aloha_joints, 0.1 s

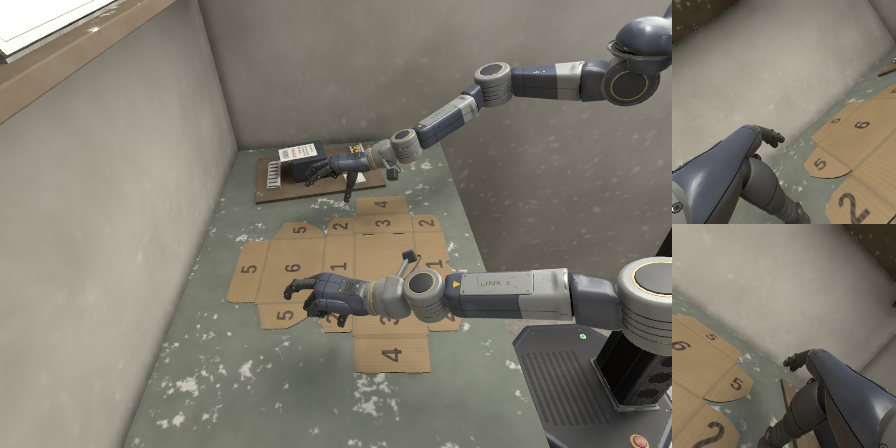R joints 32 77 -100 58 6 -27 87, 779 -211 942, 56 0 -83, 83 0 56, 96, tips 15 -12 123, 23 106 124, 6 106 125, -10 40 66, -21 39 60. L joints 29 80 -106 48 9 -3 85, 791 185 943, 54 -16 -83, -79 24 -56, 96, tips 15 12 123, 23 -106 124, 6 -106 125, -10 -40 66, -21 -39 60. Torso joints 574. Base. Camera 693 694 1575, 6 -77 -64, -100 -1 -9
[0.512, 1.404, -1.858, 0.836, 0.165, -0.046, 1.482, 1.00, 0.015, 0.012, 0.123, 0.023, -0.106, 0.124, 0.006, -0.106, 0.125, -0.010, -0.040, 0.066, -0.021, -0.039, 0.060, 0.551, 1.343, -1.745, 1.007, 0.099, -0.472, 1.516, 1.00, 0.015, -0.012, 0.123, 0.023, 0.106, 0.124, 0.006, 0.106, 0.125, -0.010, 0.040, 0.066, -0.021, 0.039, 0.060, 0.574, 0.000, 0.000, 0.000]

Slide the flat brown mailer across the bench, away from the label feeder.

[0.510, 1.344, -1.800, 0.812, 0.119, -0.040, 1.445, 1.00, 0.015, 0.012, 0.123, 0.023, -0.106, 0.124, 0.006, -0.106, 0.125, -0.010, -0.040, 0.066, -0.021, -0.039, 0.060, 0.545, 1.309, -1.754, 0.985, 0.023, -0.459, 1.575, 1.00, 0.015, -0.012, 0.123, 0.023, 0.106, 0.124, 0.006, 0.106, 0.125, -0.010, 0.040, 0.066, -0.021, 0.039, 0.060, 0.574, 0.000, 0.000, 0.000]
